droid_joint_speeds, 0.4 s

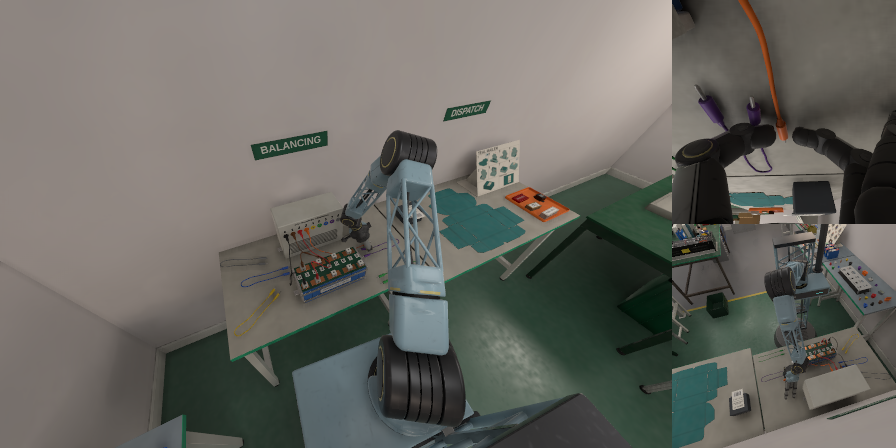R joints 25 59 18 100 -76 38 51, 717 -242 10, 4 -40 -92, 100 2 4, 18, tips 0 -21 157, 30 125 157, 0 20 160, -30 124 157. Torso joints 601. Camera 17 177 955, 67 -23 -71, -33 -94 0

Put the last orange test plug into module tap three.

[0.01, 0.01, 0.00, -0.01, 0.02, -0.01, -0.02, 0.88, 0.000, 0.000, 0.000, 0.000, 0.000, 0.000, 0.000, 0.000, 0.000, 0.000, 0.000, 0.000, -0.001]
